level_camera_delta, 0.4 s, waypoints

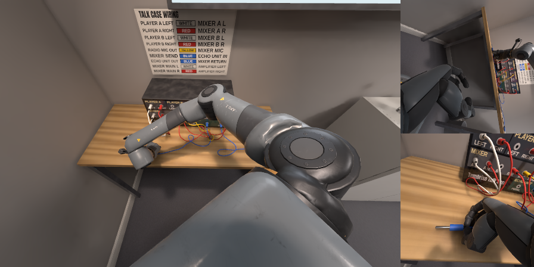R -278 643 355, -37 93 6, 32 7 94, 0, tips 18 36 108, 24 51 109, 6 44 71, -13 41 63. L -137 705 -130, 66 -20 73, 58 -49 -65, 12, tips 17 -26 108, 26 -66 109, 6 -44 75, -13 -40 67. Base. Head -35 52. Camera 1442, 0 79 61, 100 0 0

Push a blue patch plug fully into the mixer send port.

R500498500500501500501t501510495i499491494m500500496r500500496 L500500501500500500501t500500500i500499500m500500500r500500500 B500500499
